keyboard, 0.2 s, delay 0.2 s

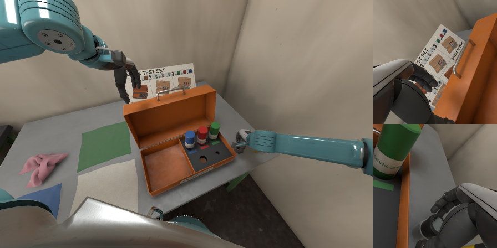R 264 540 333, 0 100 0, 20 0 98, 56, tips 15 12 124, 21 82 126, 4 83 125. L -177 234 349, 0 100 0, -11 0 -99, 66, tips 15 -6 124, 21 -87 126, 4 -88 125. Base. Head 14 49. Camera 1406, 0 75 66, 100 0 0

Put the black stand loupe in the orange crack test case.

R> x11 middle 0 -1 0
